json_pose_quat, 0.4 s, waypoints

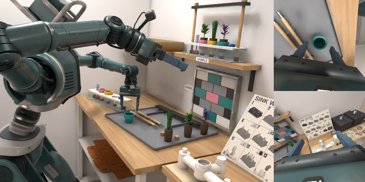R 480 -304 424, 91 7 -40, 8 -100 0, 110. L 391 309 87, 0 0 -100, -98 17 0, 73. Base. Camera 300 -1046 517, 9 97 -24, 100 -8 5
{"right": {"position": [0.480, -0.304, 0.424], "rotation": [0.022, -0.837, -0.034, -0.546], "gripper": 0.110}, "left": {"position": [0.391, 0.309, 0.087], "rotation": [0.001, 0.643, -0.766, 0.001], "gripper": 0.073}, "base": [0.000, 0.000, 0.000]}

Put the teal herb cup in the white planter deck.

{"left": {"position": [0.390, 0.309, 0.050]}}
